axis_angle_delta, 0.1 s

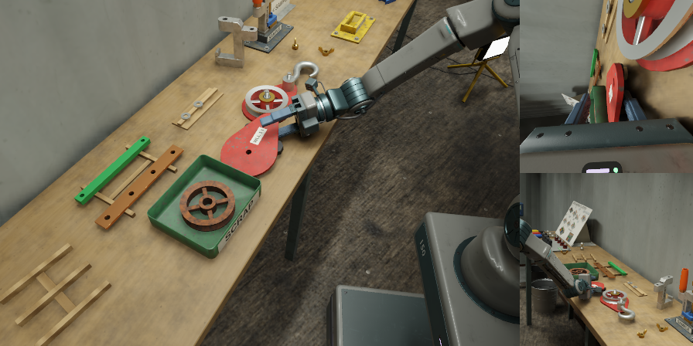R 512 -313 45, 90 36 -26, -17 -24 -95, 54. Camera 465 313 639, 7 -63 -77, -99 -12 1

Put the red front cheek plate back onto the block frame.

position: 0.3 0.1 -0.1; rotation: 0.07 0.22 -0.97 0.2
